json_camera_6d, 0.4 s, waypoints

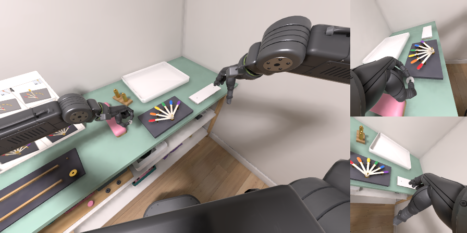R 166 -87 411, 0 64 77, -18 -76 63, 81, tips 13 -10 103, 18 89 104, 3 90 105, -11 90 102, -24 88 86. L -195 24 511, 32 67 66, -27 74 -62, 8, tips 14 -24 91, 16 -50 91, 6 -38 53, -8 -36 47, -18 -35 43. Base. Camera 1335, 0 -64 -77
{"right": {"position": [0.166, -0.087, 0.411], "rotation": [-0.983, 0.142, -0.117, -0.184, -0.758, 0.626], "gripper": 0.081, "thumb": [0.013, -0.010, 0.103], "index": [0.018, 0.089, 0.104], "middle": [0.003, 0.090, 0.105], "ring": [-0.011, 0.090, 0.102], "little": [-0.024, 0.088, 0.086]}, "left": {"position": [-0.195, 0.024, 0.511], "rotation": [0.907, -0.021, -0.420, -0.269, 0.739, -0.617], "gripper": 0.008, "thumb": [0.014, -0.024, 0.091], "index": [0.016, -0.050, 0.091], "middle": [0.006, -0.038, 0.053], "ring": [-0.008, -0.036, 0.047], "little": [-0.018, -0.035, 0.043]}, "base": [0.000, 0.000, 0.000]}

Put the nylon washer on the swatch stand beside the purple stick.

{"right": {"position": [0.167, -0.087, 0.411], "rotation": [-0.983, 0.141, -0.119, -0.184, -0.757, 0.627], "gripper": 0.081, "thumb": [0.013, -0.010, 0.103], "index": [0.018, 0.089, 0.104], "middle": [0.003, 0.090, 0.105], "ring": [-0.011, 0.090, 0.102], "little": [-0.024, 0.088, 0.086]}, "left": {"position": [-0.044, -0.018, 0.572], "rotation": [0.867, 0.071, -0.494, -0.390, 0.713, -0.582], "gripper": 0.000, "thumb": [0.015, -0.032, 0.087], "index": [0.016, -0.042, 0.088], "middle": [0.006, -0.038, 0.053], "ring": [-0.009, -0.036, 0.047], "little": [-0.018, -0.035, 0.043]}, "base": [0.000, 0.000, 0.000]}
